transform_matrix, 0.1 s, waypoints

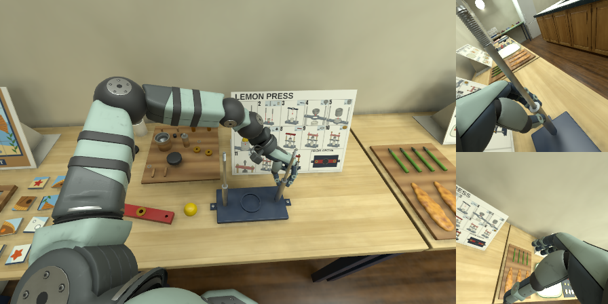R 520 -214 1375, 0 0 -100, 100 0 0, 81, tips 13 -10 103, 18 89 104, 3 90 105, -11 90 102. L 475 29 983, -33 -21 -92, -51 86 -2, 10, tips 13 -28 104, 21 -50 105, 5 -51 105, -8 -36 47. Base. Head 26 49. Camera 125 35 1478, 58 29 -76, 44 -90 0
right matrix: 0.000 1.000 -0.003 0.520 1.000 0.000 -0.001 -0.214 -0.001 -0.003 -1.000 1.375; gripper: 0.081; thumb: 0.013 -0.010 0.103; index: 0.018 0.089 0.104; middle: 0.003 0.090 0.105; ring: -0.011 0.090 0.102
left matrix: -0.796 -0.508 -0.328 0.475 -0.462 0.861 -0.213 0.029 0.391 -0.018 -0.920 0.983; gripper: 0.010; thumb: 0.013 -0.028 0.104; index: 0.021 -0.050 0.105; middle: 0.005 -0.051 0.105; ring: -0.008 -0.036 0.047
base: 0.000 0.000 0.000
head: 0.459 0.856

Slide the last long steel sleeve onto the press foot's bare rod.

right matrix: 0.000 1.000 -0.002 0.520 1.000 0.000 -0.001 -0.214 -0.001 -0.002 -1.000 1.375
left matrix: -0.796 -0.509 -0.327 0.475 -0.462 0.861 -0.214 0.030 0.391 -0.019 -0.920 0.971; gripper: 0.000; thumb: 0.014 -0.035 0.102; index: 0.019 -0.045 0.104; middle: 0.005 -0.049 0.104; ring: -0.008 -0.036 0.048
base: 0.000 0.000 -0.001
head: 0.457 0.855
